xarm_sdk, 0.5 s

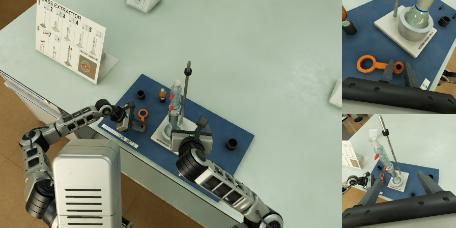R 452 -31 404, 70 35 -62, 44 -90 0, 89. L 505 221 42, 34 -60 -72, -87 -49 0, 25. Camera 81 -161 1193, 42 23 -88, 53 -85 3
right.set_servo_cartesian([451.8, -30.8, 403.9, 179.9, -51.8, 26.4])
right.set_gripper_position(686)
left.set_servo_cartesian([505.0, 220.7, 42.3, 179.7, -43.8, -60.2])
left.set_gripper_position(194)

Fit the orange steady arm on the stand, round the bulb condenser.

right.set_servo_cartesian([454.1, -55.8, 389.8, 179.8, -51.9, 29.6])
right.set_gripper_position(698)
left.set_servo_cartesian([504.6, 220.9, 41.7, 179.7, -43.7, -60.2])
left.set_gripper_position(148)
